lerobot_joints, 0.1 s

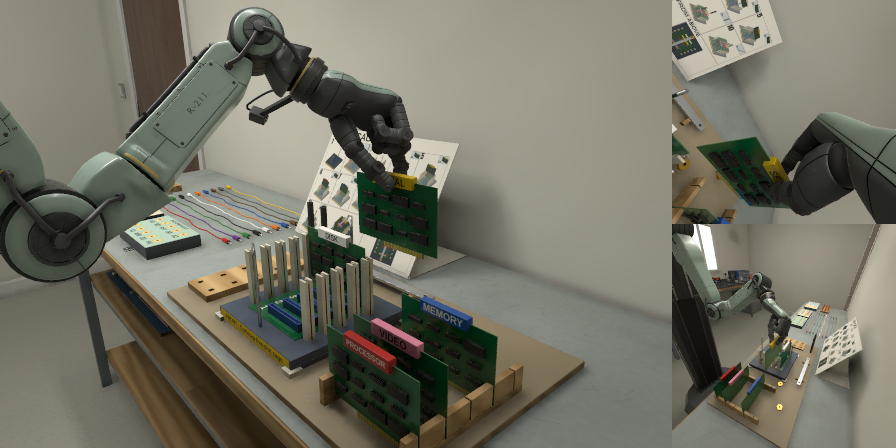R joints -10 16 114 -31 -85 -16, 660 -23 281, 13 -56 -82, 99 9 9, 0, tips 20 44 148, 22 70 149, 8 54 76, -14 51 67. Torso joints 785. Base. Camera 236 -585 447, 48 82 -32, 86 -51 -4
{"j1.pos": -10.4, "j2.pos": 16.1, "j3.pos": 113.8, "j4.pos": -30.9, "j5.pos": -84.8, "j6.pos": -15.5, "grip.pos": 0, "thumb_x.pos": 19.8, "thumb_y.pos": 44.5, "thumb_z.pos": 148.4, "index_x.pos": 21.8, "index_y.pos": 70.0, "index_z.pos": 149.4, "middle_x.pos": 8.2, "middle_y.pos": 53.5, "middle_z.pos": 75.6, "ring_x.pos": -13.6, "ring_y.pos": 51.2, "ring_z.pos": 67.3, "t1.pos": 785.0, "forward.pos": 0.0, "left.pos": 0.0, "turn_left.pos": 0.0}

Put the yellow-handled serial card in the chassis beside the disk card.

{"j1.pos": -17.0, "j2.pos": 17.2, "j3.pos": 115.2, "j4.pos": -35.3, "j5.pos": -89.9, "j6.pos": -12.7, "grip.pos": 0, "thumb_x.pos": 21.3, "thumb_y.pos": 58.2, "thumb_z.pos": 144.1, "index_x.pos": 23.9, "index_y.pos": 57.2, "index_z.pos": 145.4, "middle_x.pos": 8.2, "middle_y.pos": 53.5, "middle_z.pos": 75.5, "ring_x.pos": -13.6, "ring_y.pos": 51.2, "ring_z.pos": 67.2, "t1.pos": 785.0, "forward.pos": -0.1, "left.pos": 0.0, "turn_left.pos": 0.0}
